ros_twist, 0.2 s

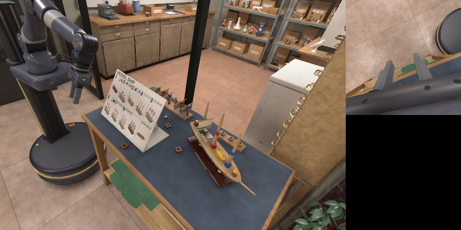R 630 -168 1067, -14 -37 -92, -94 35 0, 40. Base. Camera 1275 -508 1506, -37 69 -62, 85 52 8

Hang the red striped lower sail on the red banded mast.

twist: {linear: {x: 0.001, y: 0.004, z: 0.000}, angular: {x: 0.00, y: 0.00, z: 0.00}}
gripper: {position: 0.040}
cmd_vel: {linear: {x: 0.094, y: 0.226}, angular: {z: -0.22}}
